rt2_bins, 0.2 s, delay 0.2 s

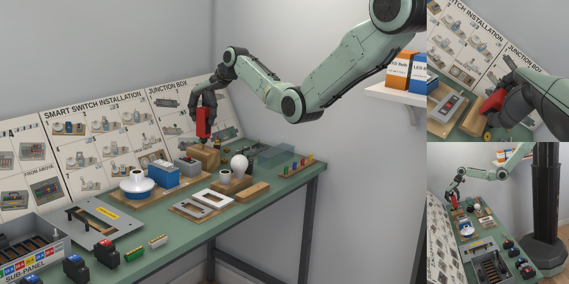R 602 -523 988, 1 0 -100, 84 -54 0, 49, tips 20 22 149, 31 90 150, 8 90 150, -13 48 80. Base. Camera 292 1089 1518, 16 -92 -35, -98 -17 2

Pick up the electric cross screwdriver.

0 128 128 128 128 128 128 200 127 130 128 128 125 128 128 126 128 128 128 128 128 128 128
